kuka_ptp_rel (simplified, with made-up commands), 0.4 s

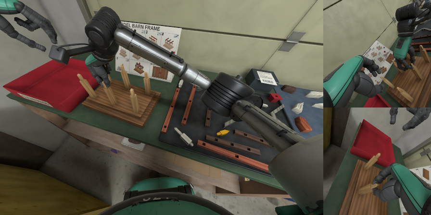R joints 80 0 -62 86 51 -81 26, 486 180 170, 1 0 -100, 66 75 1, 11, tips 12 38 124, 21 56 126, 4 71 125, -10 40 66, -21 39 60. L joints 74 67 -36 84 117 -80 -42, 534 319 301, 18 -30 -94, -48 81 -34, 27, tips 15 -26 125, 24 -68 125, 6 -68 126, -10 -40 66, -21 -39 60. Torso joints 237. Base. Camera 137 -7 442, 62 -6 -78, -8 -100 1

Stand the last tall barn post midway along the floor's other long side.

R: PTP_REL {A1 0.03, A2 0.28, A3 0.17, A4 0.58, A5 0.10, A6 -0.34, A7 0.16}
R: GRIP(16.7)
R: SET_thumb({thumb_x -1.8, thumb_y -9.7, thumb_z 2.2})
R: SET_index({index_x -0.2, index_y 9.8, index_z 2.0})
R: SET_middle({middle_x 0.0, middle_y 3.1, middle_z 0.0})
L: PTP_REL {A1 -0.02, A2 0.08, A3 0.03, A4 0.14, A5 0.03, A6 0.04, A7 0.06}
L: GRIP(26.9)
